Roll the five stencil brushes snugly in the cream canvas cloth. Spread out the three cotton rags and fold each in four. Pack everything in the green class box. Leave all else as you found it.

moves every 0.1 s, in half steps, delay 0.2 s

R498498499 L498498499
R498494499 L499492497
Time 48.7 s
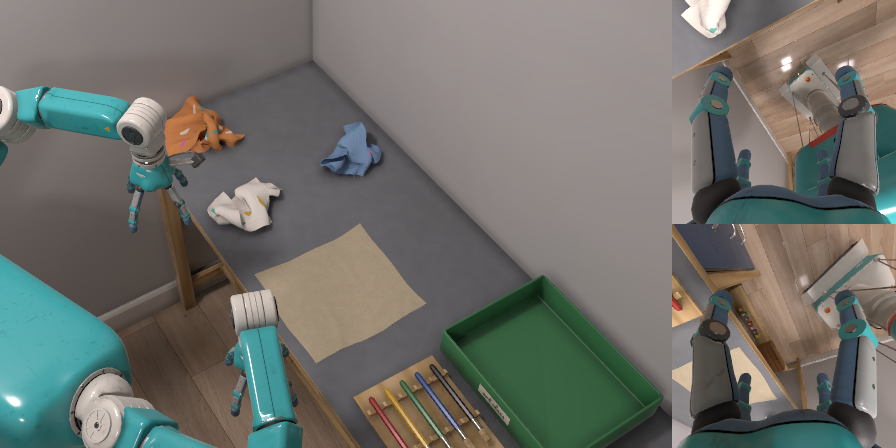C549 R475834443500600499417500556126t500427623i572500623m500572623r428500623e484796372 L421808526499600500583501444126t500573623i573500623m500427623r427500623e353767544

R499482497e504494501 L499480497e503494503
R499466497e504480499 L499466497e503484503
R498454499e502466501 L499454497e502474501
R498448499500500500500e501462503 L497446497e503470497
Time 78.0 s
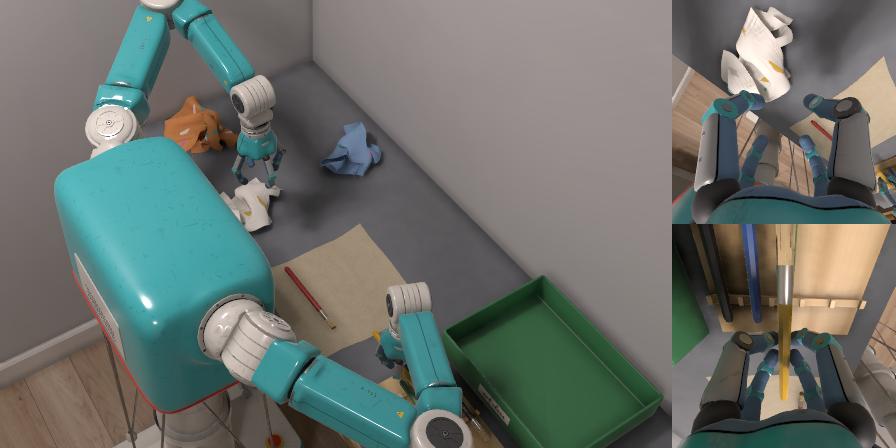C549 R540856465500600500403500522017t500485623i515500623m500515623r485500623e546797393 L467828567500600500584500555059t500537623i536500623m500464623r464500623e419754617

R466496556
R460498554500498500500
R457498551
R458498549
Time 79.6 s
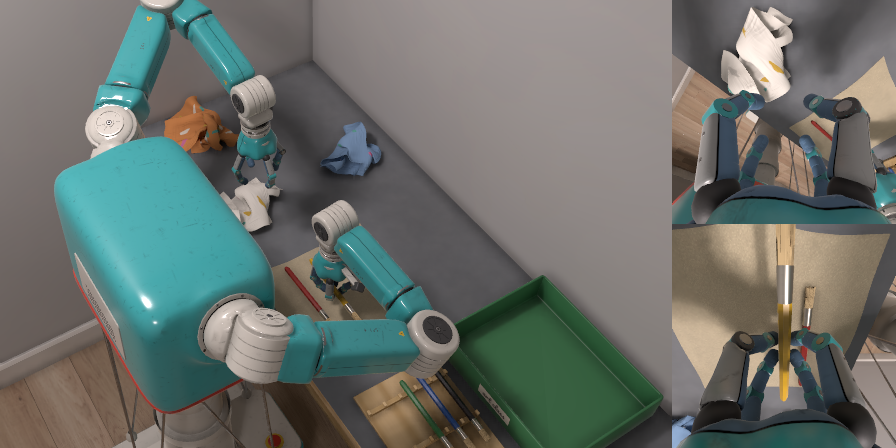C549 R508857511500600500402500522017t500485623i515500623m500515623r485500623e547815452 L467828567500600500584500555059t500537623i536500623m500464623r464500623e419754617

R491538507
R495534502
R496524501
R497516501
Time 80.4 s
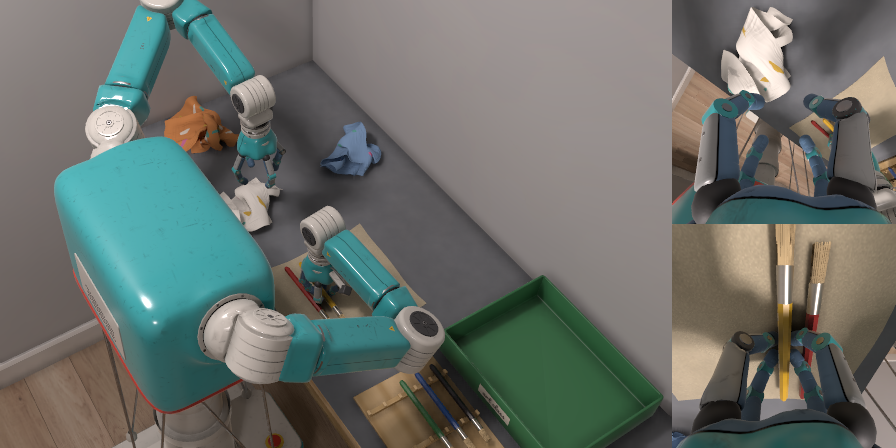C549 R503869516501600500402501521017t500485623i515500623m500515623r485500623e542821456 L467828567500600500584500555059t500537623i536500623m500464623r464500623e419754617

Rt500493500i508500500m500507500r493500500
R498498499500500500500t500493500i508500500m500506500
Rt500494500i506500500m500503500r496500500
Ri502500500r499500500
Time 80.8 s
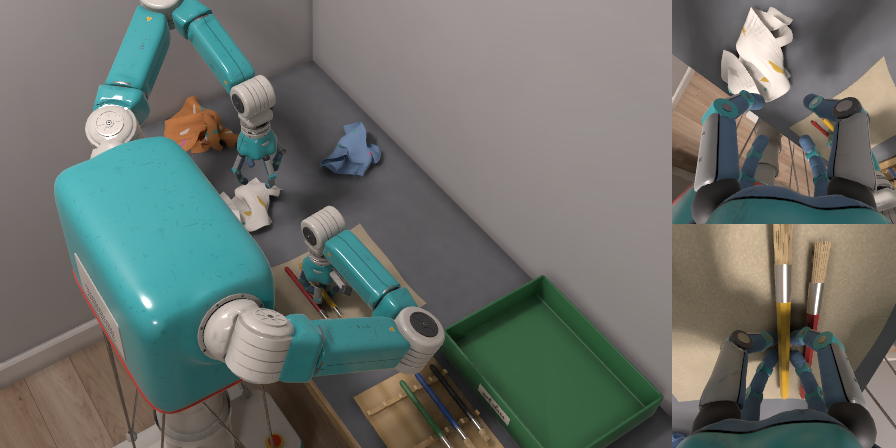C549 R503869516500600500402500522023t500482623i518500623m500518623r482500623e542821456 L467828567500600500584500555059t500537623i536500623m500464623r464500623e419754617

Rt500499500m500498499r501500499
Rt500505499i494500498m500493498r507500498
Rt500509497i489500496m500488495r512500495
Rt500509497i487500495m500488495r512500495
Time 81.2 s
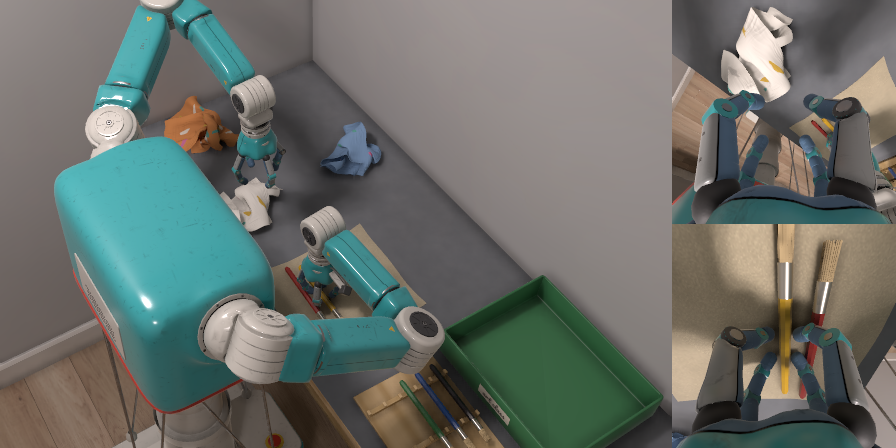C549 R503869516500600500402500522030t500477623i522500623m500521623r479500623e542821456 L467828567500600500584500555059t500537623i536500623m500464623r464500623e419754617

Rt500498502i503500502m500505502r495500502
Rt500495502i506500503m500507502r494500502
Rt500495502i507500503m500508502r493500502
Ri504500501m500504501r497500501
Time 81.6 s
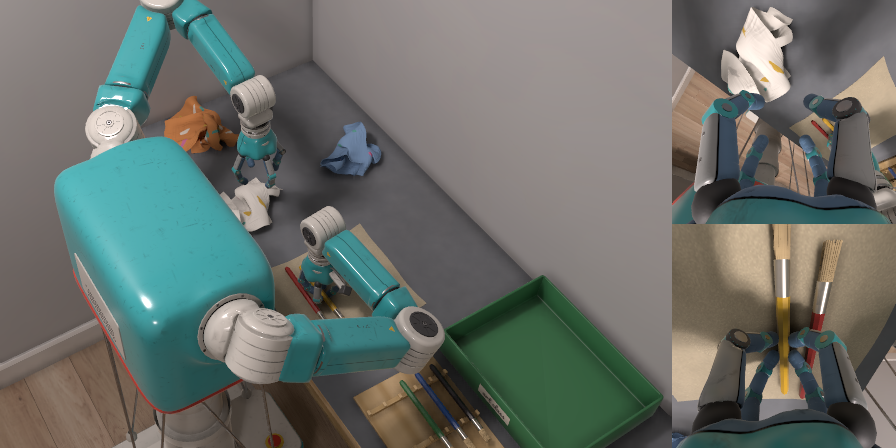C549 R503869516500600500402500522019t500483622i516500621m500516622r484500622e542821456 L467828567500600500584500555059t500537623i536500623m500464623r464500623e419754617

Rt500498501m500501500r499500500
Rm500499500r501500500
R501496498t500498501m500499500r500500499
R501488498r499500500
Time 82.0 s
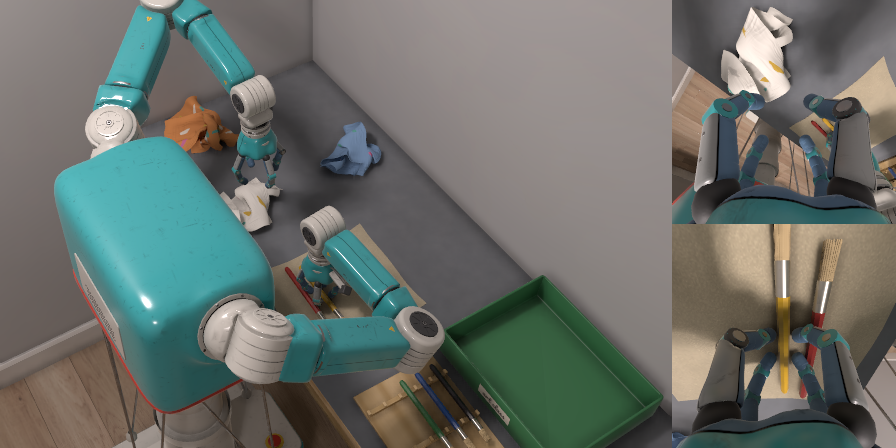C549 R503869516500600500402500522029t500479623i521500623m500522623r478500623e542821456 L467828567500600500584500555059t500537623i536500623m500464623r464500623e419754617

R501476498r499500500
R499462497t500500499
R503452492t500501499m500501500
R519456475
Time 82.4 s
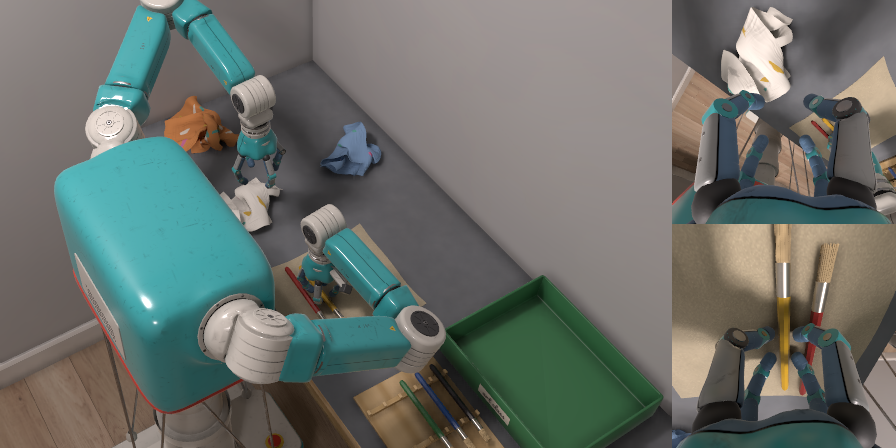C549 R503867516500600500402500522030t500477624i522500623m500521623r478500623e542820457 L467828567500600500584500555059t500537623i536500623m500464623r464500623e419754617

R537466456
R548480440
R553490434e527480416
R555494432500502500500
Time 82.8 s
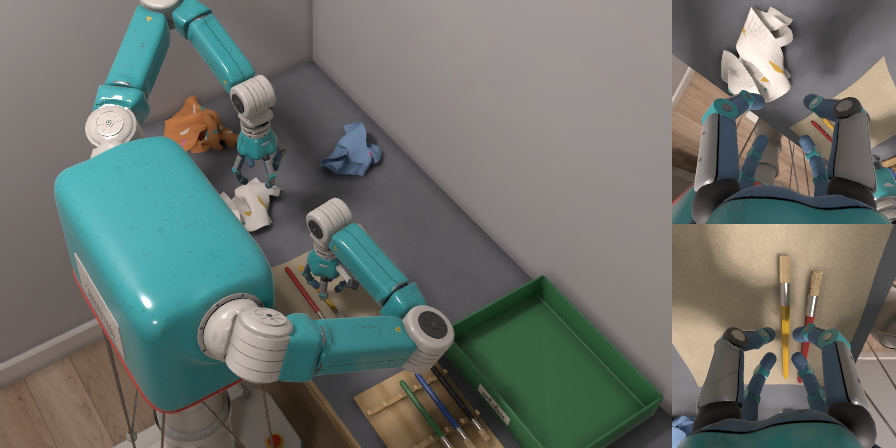C549 R507858511500600500402500522030t500478623i522500623m500522623r478500623e546815452 L467828567500600500584500555059t500537623i536500623m500464623r464500623e419754617

R557492433501502498500
R556494430
R555494432
R555494432
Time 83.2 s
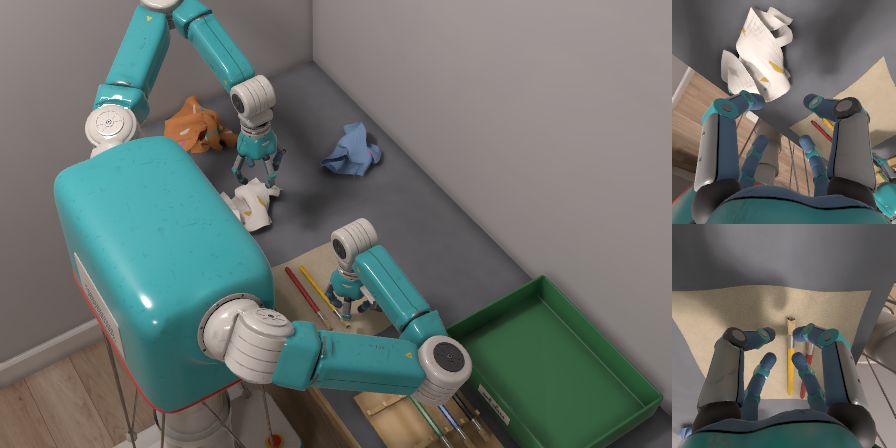C549 R519856497500600500403500523030t500478623i522500623m500522623r478500623e551811433 L467828567500600500584500555059t500537623i536500623m500464623r464500623e419754617

R555492432500502500500
R553494432
R554494430
R549496426
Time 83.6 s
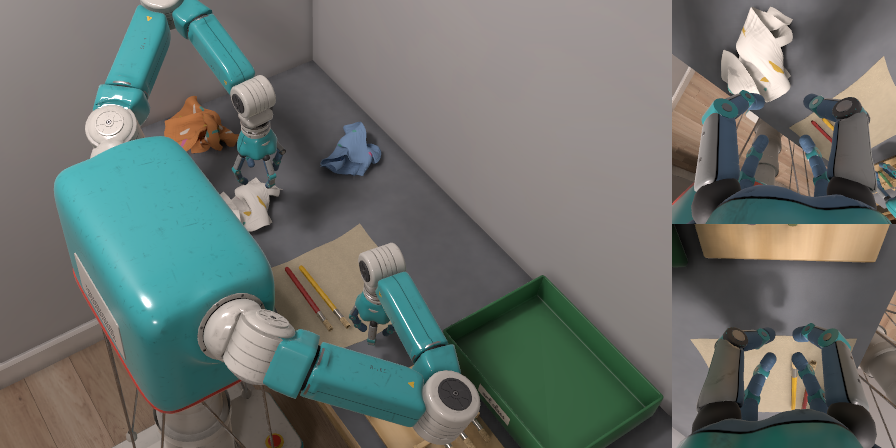C549 R531855482500600500403500524030t500478623i522500623m500522623r478500623e551805413 L467828567500600500584500555059t500537623i536500623m500464623r464500623e419754617

R541498423e472452416
R536500421e467448423
R536500421
R536500421
